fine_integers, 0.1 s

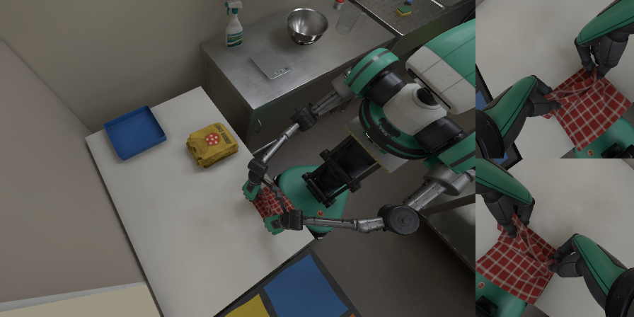R 553 -102 870, -47 14 -87, 88 18 -44, 0, tips 14 40 125, 21 53 126, 4 52 127, -13 47 122, -27 49 109. L 552 14 869, -48 -15 -87, -87 18 45, 0, tips 16 -45 125, 21 -57 127, 3 -49 126, -13 -47 122, -28 -49 110. Base. Camera 853 76 1916, -27 -34 -90, -84 54 5
55341,-10228,86992,-17340,-20164,2801,0,1378,3978,12545,2063,5264,12630,435,5227,12657,-1281,4650,12172,-2740,4871,10891,55198,1360,86865,17318,-20036,-2822,0,1617,-4511,12512,2106,-5691,12724,262,-4935,12620,-1279,-4716,12190,-2801,-4911,10957,0,0,0

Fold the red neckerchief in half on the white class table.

54786,-10246,88525,-17532,-20344,2289,0,1769,6766,11373,1954,3534,11927,476,4386,12220,-1282,4645,12173,-2703,4933,10870,54703,1388,88494,17382,-20416,-2367,0,1749,-7127,11384,1964,-3819,12003,444,-4085,12151,-1281,-4720,12193,-2715,-4993,10952,-12,-1,0
